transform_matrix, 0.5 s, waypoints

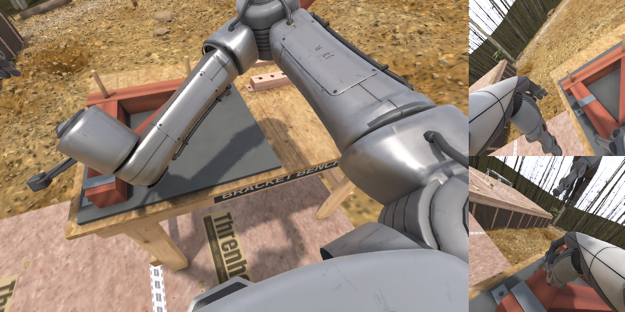R 522 162 106, 24 21 -95, 90 33 29, 0, tips 24 67 100, 24 61 113, 6 43 69, -11 41 63. L 611 237 257, 0 0 -100, -100 0 0, 104, tips 9 10 133, 25 -112 135, 7 -113 135, -11 -113 131. Base. Head -23 52. Camera 124 -28 482, 57 -25 -78, -40 -92 0
right matrix: -0.375 0.897 0.235 0.522 0.921 0.330 0.208 0.162 0.109 0.295 -0.949 0.106; gripper: 0.000; thumb: 0.024 0.067 0.100; index: 0.024 0.061 0.113; middle: 0.006 0.043 0.069; ring: -0.011 0.041 0.063
left matrix: 0.000 -1.000 -0.002 0.611 -1.000 0.000 -0.001 0.237 0.001 0.002 -1.000 0.257; gripper: 0.104; thumb: 0.009 0.010 0.133; index: 0.025 -0.112 0.135; middle: 0.007 -0.113 0.135; ring: -0.011 -0.113 0.131
base: 0.000 0.000 0.000
head: -0.408 0.900

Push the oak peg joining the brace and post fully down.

right matrix: -0.374 0.898 0.231 0.522 0.920 0.329 0.212 0.162 0.114 0.292 -0.950 0.060; thumb: 0.024 0.067 0.105; index: 0.023 0.049 0.076; middle: 0.007 0.044 0.069; ring: -0.011 0.040 0.064
left matrix: 0.000 -1.000 -0.002 0.611 -1.000 0.000 -0.001 0.236 0.001 0.002 -1.000 0.257
head: -0.407 0.900
